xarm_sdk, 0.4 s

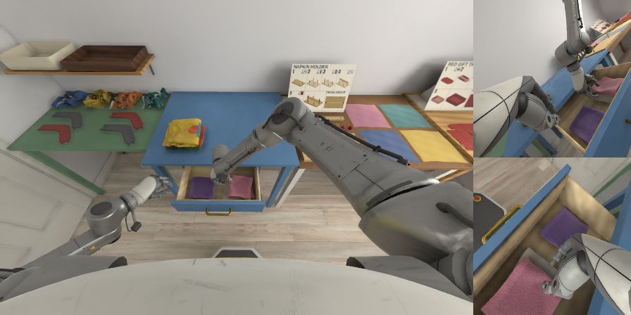R 515 57 725, 0 -52 -85, 0 85 -52, 22, tips 14 24 134, 17 77 135, 7 47 80, -11 43 71. L 416 295 872, 39 -22 -89, -77 45 -45, 0, tips 17 -41 134, 17 -60 135, 7 -47 80, -11 -43 71. Base. Head 0 54. Camera 127 3 1500, 58 0 -81, 0 -100 0
right.set_servo_cartesian([515.2, 56.9, 724.8, -148.7, 0.2, 179.9])
right.set_gripper_position(177)
right.move_thumb(14.3, 24.5, 134.0)
right.move_index(16.8, 77.2, 135.4)
right.move_middle(6.7, 47.4, 80.2)
right.move_ring(-10.6, 43.3, 71.1)
left.set_servo_cartesian([416.4, 295.0, 872.2, -153.3, 0.0, -119.9])
left.set_gripper_position(0)
left.move_thumb(17.0, -41.0, 134.3)
left.move_index(17.4, -60.1, 135.4)
left.move_middle(6.9, -47.0, 79.9)
left.move_ring(-10.7, -43.3, 71.3)
base.move(0.0, 0.0, 0.0)
head.move(0.1, 54.0)

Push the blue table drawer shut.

right.set_servo_cartesian([515.4, 56.9, 729.7, -149.2, 0.5, 179.9])
right.set_gripper_position(190)
right.move_thumb(14.2, 22.9, 134.0)
right.move_index(16.7, 78.4, 135.4)
right.move_middle(6.6, 47.3, 80.2)
right.move_ring(-10.6, 43.3, 71.2)
left.set_servo_cartesian([413.7, 294.1, 871.0, -152.9, 0.1, -119.9])
left.move_thumb(16.7, -40.8, 134.3)
left.move_index(17.1, -60.2, 135.4)
left.move_middle(6.9, -47.0, 79.5)
left.move_ring(-10.7, -43.5, 71.8)
base.move(0.1, 0.0, 0.0)
